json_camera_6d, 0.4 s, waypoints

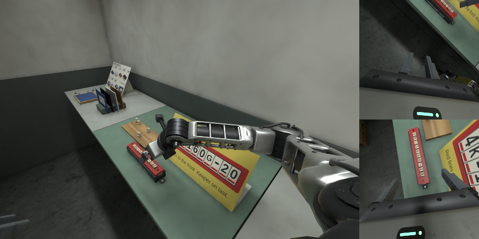R -91 129 575, -40 46 79, 74 -34 58, 110. L -346 217 312, 15 38 91, 97 12 -21, 30. Base. Head -36 30. Camera 546, 0 -87 -50
{"right": {"position": [-0.091, 0.129, 0.575], "rotation": [-0.534, -0.820, 0.207, 0.743, -0.337, 0.579], "gripper": 0.110}, "left": {"position": [-0.346, 0.217, 0.312], "rotation": [0.195, -0.916, 0.351, 0.969, 0.124, -0.214], "gripper": 0.030}, "base": [0.000, 0.000, 0.000], "head": [-0.628, 0.525]}

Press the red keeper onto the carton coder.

{"right": {"position": [-0.075, 0.125, 0.551], "rotation": [-0.535, -0.817, 0.213, 0.742, -0.335, 0.581], "gripper": 0.110}, "left": {"position": [-0.346, 0.217, 0.312], "rotation": [0.195, -0.916, 0.351, 0.969, 0.124, -0.213], "gripper": 0.030}, "base": [0.000, 0.000, 0.000], "head": [-0.627, 0.525]}
